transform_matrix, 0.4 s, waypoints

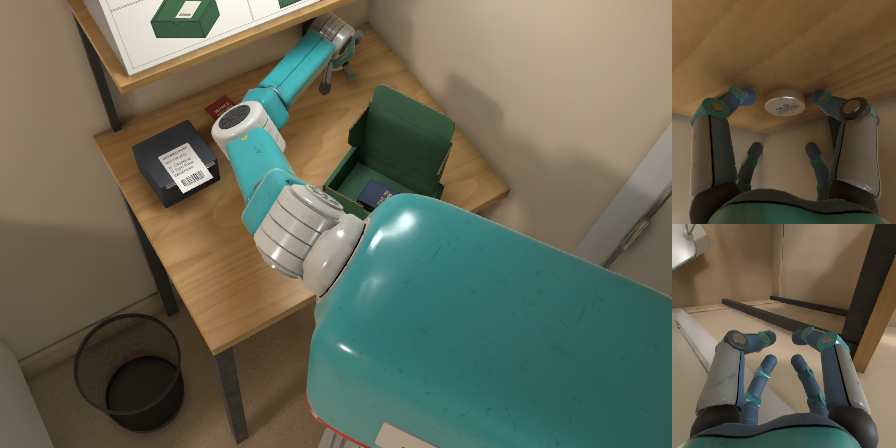R 306 -56 782, 35 65 -67, 85 9 52, 28, tips 0 -21 123, 21 0 123, 0 21 123, -21 0 123. L 636 489 893, 55 14 -82, -73 55 -40, 81, tips 0 47 123, 47 0 123, 0 -47 123, -48 0 123. Base. Camera -366 101 2031, 47 16 -87, 42 -91 6
right matrix: -0.398 0.849 0.346 0.306 0.753 0.087 0.653 -0.056 0.524 0.521 -0.674 0.782; gripper: 0.028; thumb: 0.000 -0.021 0.123; index: 0.021 0.000 0.123; middle: 0.000 0.021 0.123; ring: -0.021 0.000 0.123
left matrix: -0.400 -0.732 0.551 0.636 -0.821 0.553 0.139 0.489 -0.407 -0.397 -0.823 0.893; gripper: 0.081; thumb: 0.000 0.047 0.123; index: 0.047 0.000 0.123; middle: 0.000 -0.047 0.123; ring: -0.048 0.000 0.123
base: 0.000 0.000 0.000

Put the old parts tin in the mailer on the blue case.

right matrix: -0.398 0.849 0.347 0.306 0.753 0.087 0.653 -0.056 0.524 0.521 -0.674 0.782
left matrix: -0.399 -0.732 0.553 0.638 -0.821 0.553 0.139 0.490 -0.408 -0.398 -0.822 0.890; gripper: 0.082; thumb: 0.000 0.048 0.122; index: 0.048 0.000 0.123; middle: 0.000 -0.048 0.123; ring: -0.047 0.000 0.123
